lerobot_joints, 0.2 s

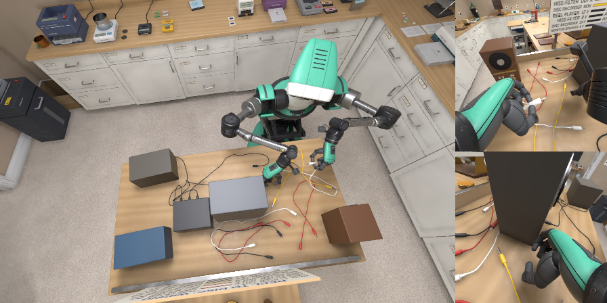R joints 135 49 -103 111 68 -108 149, 587 -249 63, 42 4 -91, 6 -100 -2, 15, tips 18 26 106, 17 68 107, 6 43 74, -10 40 66, -21 39 59. L joints 124 34 -75 113 74 -78 99, 528 -47 157, 5 -51 -86, -99 -12 1, 0, tips 19 -36 106, 18 -58 108, 6 -45 62, -10 -43 56, -22 -42 51. Torso joints 104. Base. Camera 857 -451 1110, -43 0 -90, 11 99 -5
{"right_j1.pos": 134.5, "right_j2.pos": 49.4, "right_j3.pos": -103.1, "right_j4.pos": 111.4, "right_j5.pos": 67.8, "right_j6.pos": -107.9, "right_j7.pos": 148.7, "right_grip.pos": 15, "right_thumb_x.pos": 17.5, "right_thumb_y.pos": 25.9, "right_thumb_z.pos": 106.0, "right_index_x.pos": 17.5, "right_index_y.pos": 67.6, "right_index_z.pos": 107.4, "right_middle_x.pos": 6.5, "right_middle_y.pos": 43.5, "right_middle_z.pos": 74.1, "right_ring_x.pos": -10.0, "right_ring_y.pos": 40.2, "right_ring_z.pos": 65.9, "right_little_x.pos": -21.0, "right_little_y.pos": 39.1, "right_little_z.pos": 59.3, "left_j1.pos": 124.0, "left_j2.pos": 33.8, "left_j3.pos": -74.6, "left_j4.pos": 112.6, "left_j5.pos": 73.6, "left_j6.pos": -78.5, "left_j7.pos": 99.2, "left_grip.pos": 0, "left_thumb_x.pos": 18.8, "left_thumb_y.pos": -36.4, "left_thumb_z.pos": 106.1, "left_index_x.pos": 18.5, "left_index_y.pos": -57.5, "left_index_z.pos": 108.2, "left_middle_x.pos": 6.5, "left_middle_y.pos": -45.1, "left_middle_z.pos": 62.3, "left_ring_x.pos": -10.0, "left_ring_y.pos": -42.6, "left_ring_z.pos": 55.6, "left_little_x.pos": -22.1, "left_little_y.pos": -41.7, "left_little_z.pos": 50.5, "t1.pos": 103.9, "forward.pos": 0.0, "left.pos": 0.0, "turn_left.pos": 0.0}

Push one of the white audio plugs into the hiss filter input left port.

{"right_j1.pos": 130.2, "right_j2.pos": 39.9, "right_j3.pos": -103.1, "right_j4.pos": 99.2, "right_j5.pos": 68.3, "right_j6.pos": -109.1, "right_j7.pos": 153.3, "right_grip.pos": 16, "right_thumb_x.pos": 17.5, "right_thumb_y.pos": 25.8, "right_thumb_z.pos": 106.0, "right_index_x.pos": 18.2, "right_index_y.pos": 67.4, "right_index_z.pos": 107.2, "right_middle_x.pos": 6.5, "right_middle_y.pos": 44.2, "right_middle_z.pos": 73.5, "right_ring_x.pos": -10.0, "right_ring_y.pos": 40.2, "right_ring_z.pos": 65.9, "right_little_x.pos": -21.6, "right_little_y.pos": 39.1, "right_little_z.pos": 59.6, "left_j1.pos": 124.9, "left_j2.pos": 40.1, "left_j3.pos": -71.4, "left_j4.pos": 114.4, "left_j5.pos": 77.1, "left_j6.pos": -81.3, "left_j7.pos": 95.9, "left_grip.pos": 0, "left_thumb_x.pos": 20.5, "left_thumb_y.pos": -57.5, "left_thumb_z.pos": 89.9, "left_index_x.pos": 23.5, "left_index_y.pos": -35.0, "left_index_z.pos": 90.6, "left_middle_x.pos": 6.5, "left_middle_y.pos": -45.1, "left_middle_z.pos": 62.2, "left_ring_x.pos": -10.1, "left_ring_y.pos": -42.8, "left_ring_z.pos": 55.5, "left_little_x.pos": -21.8, "left_little_y.pos": -41.7, "left_little_z.pos": 50.5, "t1.pos": 103.9, "forward.pos": 0.0, "left.pos": 0.0, "turn_left.pos": 0.0}
